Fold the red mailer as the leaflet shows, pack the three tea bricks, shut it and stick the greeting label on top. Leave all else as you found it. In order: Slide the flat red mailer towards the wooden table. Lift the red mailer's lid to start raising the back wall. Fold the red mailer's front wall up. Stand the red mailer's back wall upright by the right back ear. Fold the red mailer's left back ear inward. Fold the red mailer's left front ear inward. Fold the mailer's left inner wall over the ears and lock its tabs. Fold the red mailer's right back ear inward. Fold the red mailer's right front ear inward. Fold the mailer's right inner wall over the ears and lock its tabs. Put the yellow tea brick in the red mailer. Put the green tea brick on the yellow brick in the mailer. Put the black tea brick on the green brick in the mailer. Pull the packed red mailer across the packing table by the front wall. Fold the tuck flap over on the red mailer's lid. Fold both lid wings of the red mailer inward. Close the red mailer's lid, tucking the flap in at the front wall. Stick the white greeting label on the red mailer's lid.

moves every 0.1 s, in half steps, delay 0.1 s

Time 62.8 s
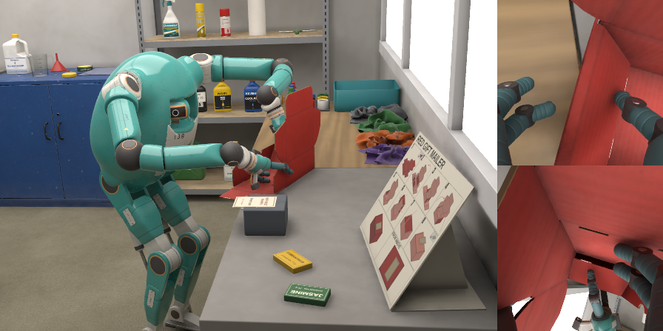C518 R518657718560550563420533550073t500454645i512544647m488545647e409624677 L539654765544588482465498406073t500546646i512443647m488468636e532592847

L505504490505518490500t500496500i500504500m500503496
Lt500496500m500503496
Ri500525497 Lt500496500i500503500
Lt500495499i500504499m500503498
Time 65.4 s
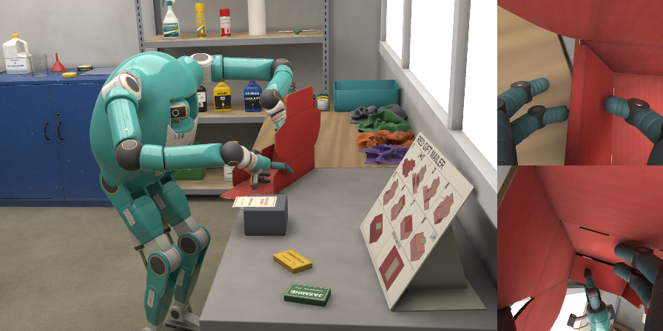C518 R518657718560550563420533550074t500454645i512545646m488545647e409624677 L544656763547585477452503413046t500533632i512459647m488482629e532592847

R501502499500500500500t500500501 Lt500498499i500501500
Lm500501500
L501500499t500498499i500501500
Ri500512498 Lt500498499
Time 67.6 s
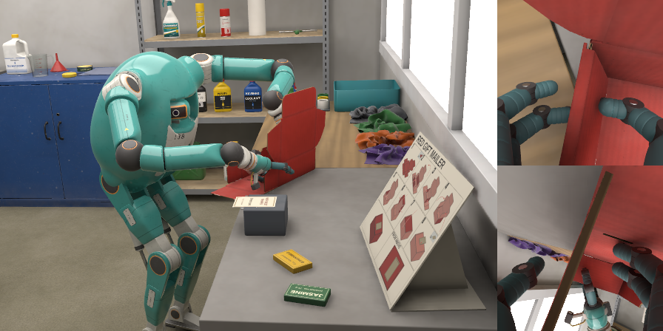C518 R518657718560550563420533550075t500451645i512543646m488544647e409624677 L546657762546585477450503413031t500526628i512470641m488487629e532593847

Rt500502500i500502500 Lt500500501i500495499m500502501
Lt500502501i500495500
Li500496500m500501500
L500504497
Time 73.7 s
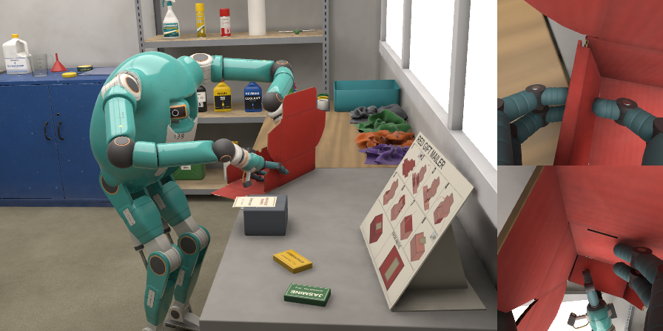C518 R515657719566553554426532559073t500454645i512544647m488545647e403620674 L545658761546585475449502414019t500520627i512484626m488484631e531594847

R493512507 L501532504
R499520501501502501500i500502500 L501526504
R500528500 L503520503
R500534500t500503501 L503514500
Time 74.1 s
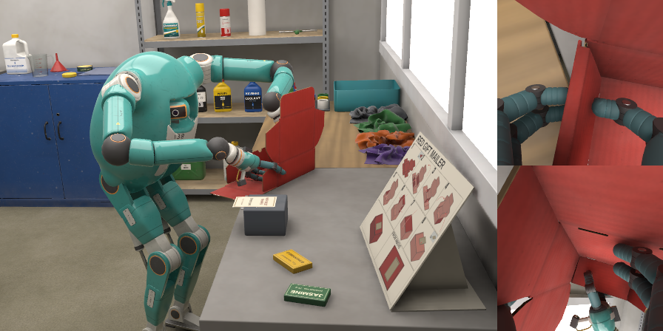C518 R513658720569553549430531564075t500452645i512543646m488545647e400618673 L545658761546585475449503414019t500520627i512484626m488484632e531594847

R499534499t500504500i500504501 L504508499
R500534497 L504504499
R506534495496498501500t500505500i500505502 L503504497
R510534491496494501500i500505502 Lt500482490i500504499m500528486
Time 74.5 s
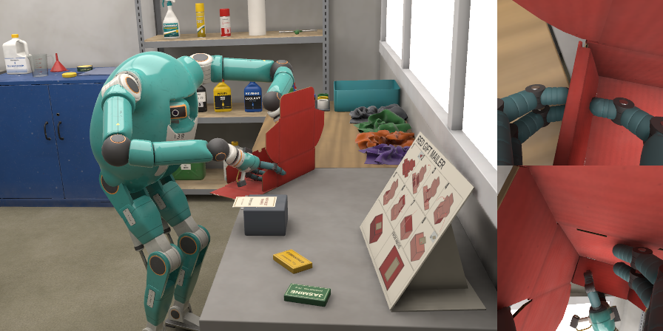C518 R513658721569553550430530565074t500452645i512543645m488545647e400619673 L545658761546586476450503414016t500517628i512484626m488485632e531594846

R515536487496492501500t500504501i500505503
R516536485494490500500
R518538484493490498500
R518538484495492497500i500500502 Lt500486491i500503499m500527485
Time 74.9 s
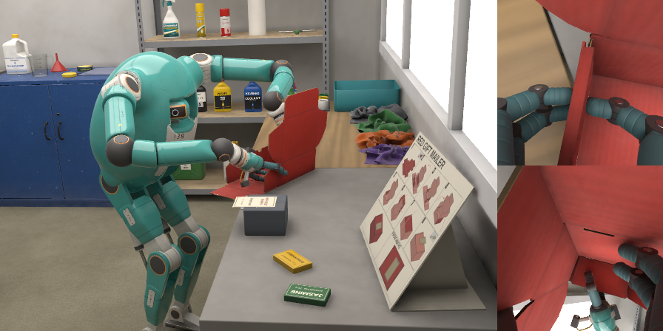C518 R515658720565553554426529561073t500456646i512548646m488545647e403620674 L546658761546586477450504414007t500512627i512487625m488489633e531594846

R519538483492492497500t500499500i500497502
R519538483490492495500t500497500i500493503
R515540484i500490503 Li500502500
R509540486i500485503
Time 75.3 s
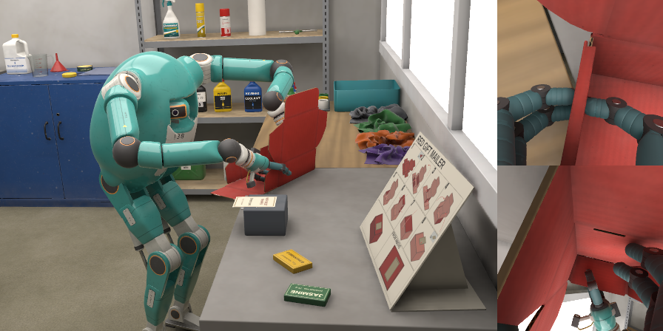C518 R517657718560553560421526556078t500456646i512557646m488545647e408622676 L545658761546586477450504414006t500511628i512488625m488489634e531594846

R506540489488500492500i500481502
Ri500479502 Lm500528483
Ri500476502
Ri500479501 L500506492
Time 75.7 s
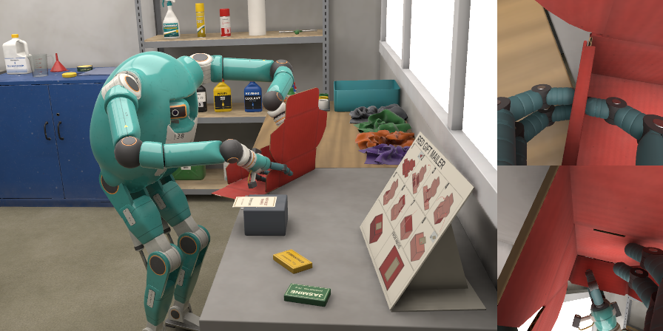C518 R518658718560553560421525556078t500454646i512553646m488545647e409622676 L546658761546586477449504414005t500511628i512488626m488489634e531594846

Ri500483501 L503504497500500500500
Rt500500499i500487501
hold
Ri500495501
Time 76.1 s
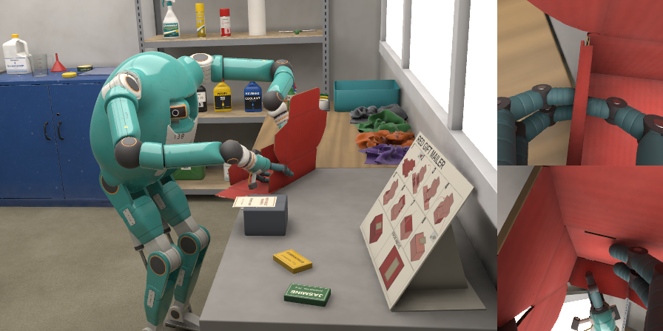C518 R518658717561553559421528555071t500453646i512538646m488545647e409622676 L546658761546585477449505414005t500512628i512489626m488491634e532593846

Ri500497501 L503502497500500500500
Rt500501500i500499501
Ri500501502
Ri500502502
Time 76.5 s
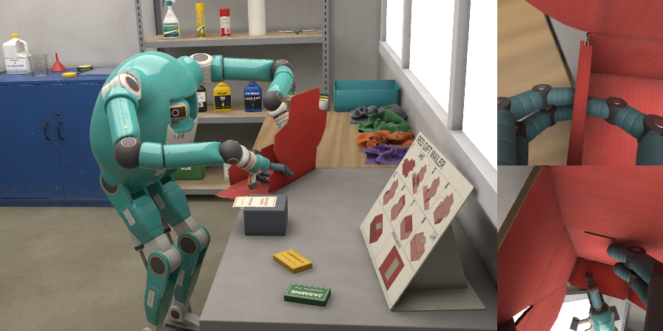C518 R518658718561553559422529555070t500454645i512537646m488545647e408622676 L546657761547585477448505415005t500512628i512489626m488491634e532593847

Ri500504502 Lt500486490m500522485
R499532496495502497500t500501501i500505502 Lt500493495i500501500m500513493
R493532501493506495500i500506502 Lt500501500i500499500m500501500
R488534505493508495500i500508502 Lt500502500i500498500m500499500
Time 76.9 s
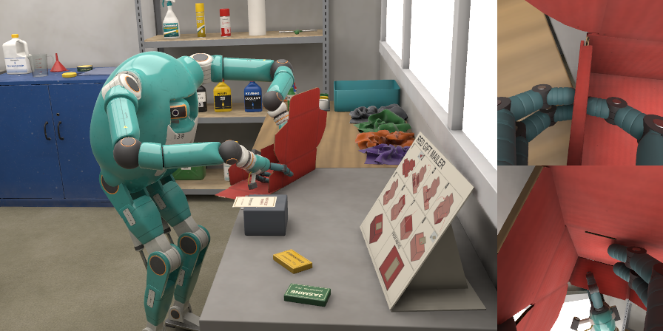C518 R518658717562553558423530556070t500454645i512537646m488545647e408622676 L546657761547585477448505415005t500512629i512489626m488491634e531593847

R484534506495508497500i500511501 L503504497t500503500i500497500m500497500
R483534508495508497500i500515501 L502508496499500501500t500503499i500496500m500497499
R483534508495510497500i500519501 L502514493497502503500i500499500
R483532508i500523502 L503516495499506501500t500502500i500502500m500498500
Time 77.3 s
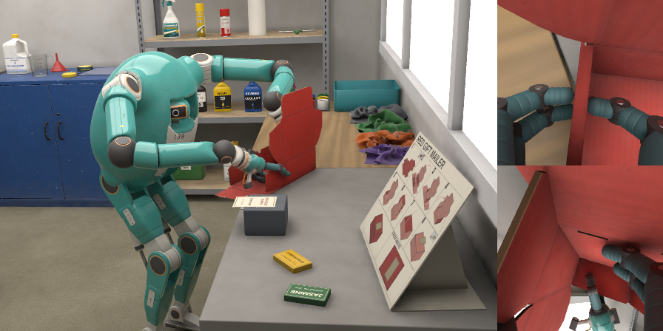C518 R516659719568552552428534560067t500454646i512531645m488545647e404621674 L546658761546585476448504414012t500515628i512486626m488487634e532593847

R486532505499502501500t500501500i500527501 L503516497500508500500i500504500m500499500
Ri500531501 L504514499500508500500
Ri500534500 L504514502500508500500i500503500
Rt500502500i500537499 L503512500500506500500
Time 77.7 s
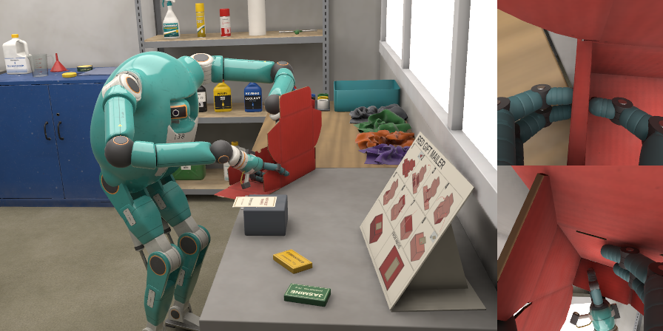C518 R515659719569552550429535562068t500453646i512530645m488545647e402620674 L547661760544585473444503417013t500517629i512488626m488486634e531595848

Ri500540498
Rt500503499i500542497
Ri500545496 Lt500495501i500495505m500509497
Ri500547495
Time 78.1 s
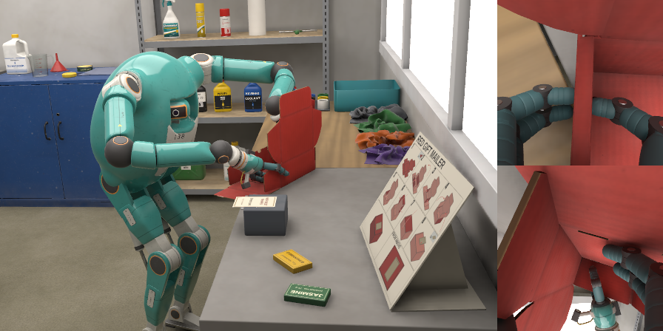C518 R516659719570552550430535562067t500454645i512532645m488545647e402620674 L547662761544585472442503419012t500517629i512489626m488486634e531596849

Ri500547494 Lt500495501m500509497
Ri500548494 Lt500497498i500502500m500505496
Rt500499501i500548493 Lt500491494i500509496m500511493
Ri500549492 Lt500485488i500514492m500516488
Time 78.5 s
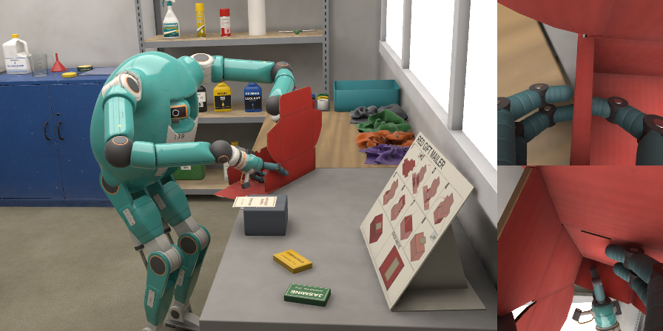C518 R516658718570551550430535562067t500456645i512535646m488545647e402620674 L547662761544585472442503419008t500513629i512486630m488491632e531596849

Rt500499501i500550491 Lt500484488i500513492m500517488
Ri500550491 Lt500483488i500511494m500519488
Ri500550490
hold
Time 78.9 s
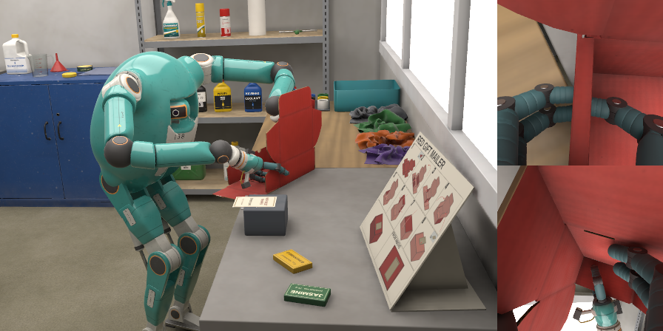C518 R516658718570551549430535563070t500454646i512538645m488545647e401620674 L546662761544585472442503419004t500512628i512490628m488491632e531596849

Ri500550490
hold
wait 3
L501506499496500496500
L501512499492500488500
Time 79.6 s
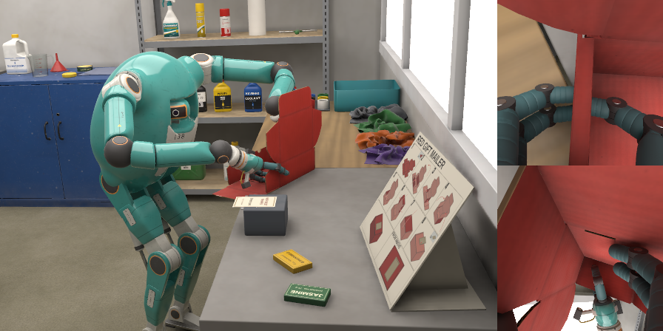C518 R516658718571551549431535563070t500454646i512538645m488545647e401620674 L546662761544585472442503419004t500512628i512490629m488491632e531596849

L501518499492500485500
L503522500491498484500
L503526500488498484500
L503528500487500479500
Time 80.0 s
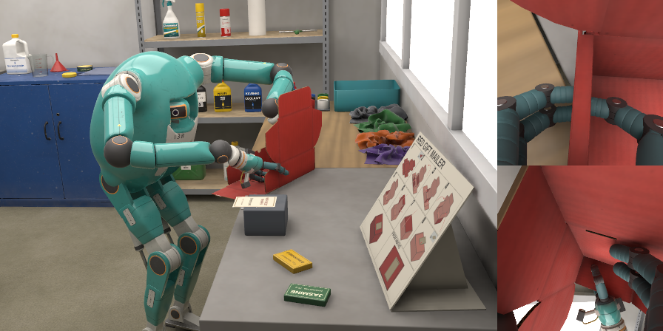C518 R516658718571551549431535563070t500454646i512539645m488545647e401620674 L547662760550581468442504419004t500512629i512491629m488491631e531597850

L503528500488500481500
L503528500
hold
hold
R499512499497498503500t500496500i500551488m500503500 L501530501492498488500
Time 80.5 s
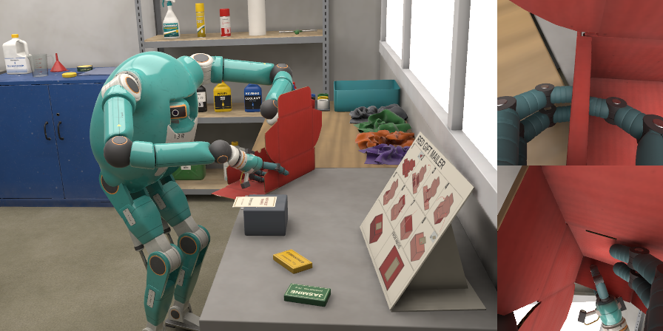C518 R515658718570551550430535563070t500454646i512539645m488545647e401620674 L547662760552579467441505419004t500512629i512490629m488491631e531598850

R501490483499498501500 L501530501496498490500
R476486449 L503528503498498491500
R444492416497500500500i500524491 L503528503499498490500
R428492401495498497500i500505498 L501528501499498490500
